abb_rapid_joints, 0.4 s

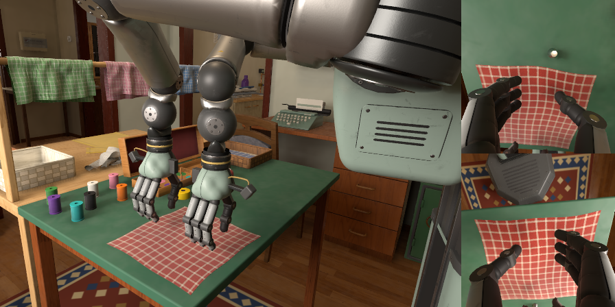R joints 97 2 -111 115 -68 -2 123, 349 39 50, -1 1 -100, 20 98 1, 55, tips 0 -37 145, 23 35 146, 0 35 146, -23 35 147. L joints 103 3 -121 89 -60 13 -106, 515 -2 51, 0 1 -100, -20 -98 -1, 55, tips 0 37 145, 23 -35 146, 0 -35 146, -23 -36 147. Torso joints 714. Base. Camera 98 567 389, 37 -89 -27, -92 -39 4
T_ROB_R: MoveAbsJ [97.0,2.0,-110.5,114.7,-67.8,-2.0,122.6], vmax, fine, tool0;
T_ROB_R: g_MoveTo 55.0;
T_ROB_R: Set_thumb [0.0,-37.2,144.9];
T_ROB_R: Set_index [23.0,35.3,146.4];
T_ROB_R: Set_middle [0.0,35.5,146.5];
T_ROB_R: Set_ring [-23.0,35.5,146.6];
T_ROB_L: MoveAbsJ [102.5,3.3,-121.3,89.2,-60.5,12.6,-105.7], vmax, fine, tool0;
T_ROB_L: g_MoveTo 54.8;
T_ROB_L: Set_thumb [0.0,37.1,144.9];
T_ROB_L: Set_index [23.0,-35.5,146.5];
T_ROB_L: Set_middle [0.0,-35.4,146.3];
T_ROB_L: Set_ring [-23.0,-35.7,146.6];
Set_torso [714.4];
Set_base [0.0,0.0,0.0];

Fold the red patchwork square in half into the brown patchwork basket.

T_ROB_R: MoveAbsJ [94.0,1.2,-113.0,112.5,-66.4,-5.0,120.9], vmax, fine, tool0;
T_ROB_R: g_MoveTo 55.7;
T_ROB_R: Set_thumb [0.0,-37.7,145.0];
T_ROB_R: Set_index [23.0,35.7,146.5];
T_ROB_R: Set_middle [0.0,35.3,146.5];
T_ROB_R: Set_ring [-23.0,35.3,146.7];
T_ROB_L: MoveAbsJ [99.4,2.3,-122.8,87.1,-58.8,10.6,-106.3], vmax, fine, tool0;
T_ROB_L: g_MoveTo 55.5;
T_ROB_L: Set_thumb [0.0,37.5,144.9];
T_ROB_L: Set_index [23.0,-35.8,146.5];
T_ROB_L: Set_middle [0.0,-35.8,146.4];
T_ROB_L: Set_ring [-23.0,-36.4,146.7];
Set_base [0.1,0.0,0.0];
